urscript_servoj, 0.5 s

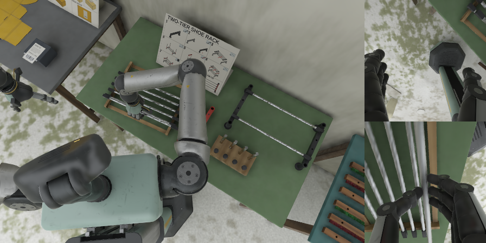R joints 89 12 -111 101 -70 -6 28, 445 -19 103, 0 -1 -100, -86 50 -1, 6, tips 0 -12 144, 23 11 146, 0 12 146, -23 11 146. L joints -21 129 23 122 -67 28 -126, 429 363 350, -1 0 -100, 0 -100 0, 126, tips 0 76 145, 23 -74 147, 0 -74 147, -23 -74 147. Torso joints 801. Base. Camera 25 -219 1260, 29 -1 -96, -8 -100 -1
servoj([1.5499, 0.2148, -1.9388, 1.7622, -1.2131, -0.0972, 0.4902]) # right
rq_move(243) # right
set_thumb([0.000, -0.012, 0.144]) # right
set_index([0.023, 0.011, 0.146]) # right
set_middle([0.000, 0.012, 0.146]) # right
set_ring([-0.023, 0.011, 0.146]) # right
servoj([-0.3712, 2.2534, 0.4089, 2.1368, -1.1643, 0.4909, -2.2048]) # left
rq_move(0) # left
set_thumb([0.000, 0.076, 0.145]) # left
set_index([0.023, -0.074, 0.147]) # left
set_middle([0.000, -0.074, 0.147]) # left
set_ring([-0.023, -0.074, 0.147]) # left
set_torso([0.801])
set_base([0.000, 0.000, 0.0000])

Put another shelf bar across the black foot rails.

servoj([1.6098, 0.5481, -1.9768, 1.9356, -1.2002, -0.1111, 0.3334]) # right
rq_move(255) # right
set_thumb([0.000, 0.005, 0.135]) # right
set_index([0.023, -0.001, 0.142]) # right
set_middle([0.000, 0.002, 0.142]) # right
set_ring([-0.023, 0.000, 0.142]) # right
servoj([-0.3736, 2.2506, 0.4064, 2.1377, -1.1625, 0.4857, -2.2056]) # left
set_torso([0.803])
set_base([0.000, 0.000, 0.0004])
